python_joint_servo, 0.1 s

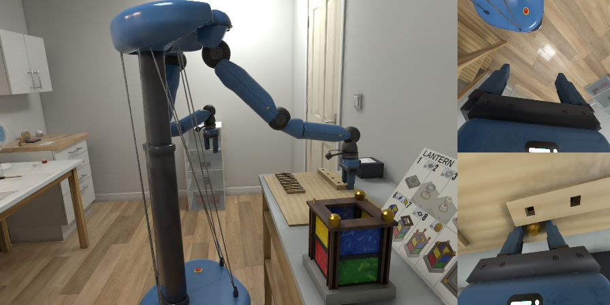R joints 29 37 44 0 -81 1, 562 -485 22, 0 1 -100, 51 86 0, 46. L joints 9 -25 134 0 -109 -9, 271 244 101, 0 0 -100, 0 100 0, 94. Torso joints 787. Base. Camera -539 -1325 512, 49 84 -24, 85 -52 -5
right.servo_j([0.511, 0.641, 0.772, 0.003, -1.419, 0.020])
right.gripper.move(0.046)
left.servo_j([0.149, -0.436, 2.338, 0.001, -1.901, -0.154])
left.gripper.move(0.094)
torso.move(0.787)
base.move(0.000, 0.000, 0.000)

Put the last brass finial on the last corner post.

right.servo_j([0.511, 0.640, 0.773, 0.003, -1.420, 0.020])
right.gripper.move(0.006)
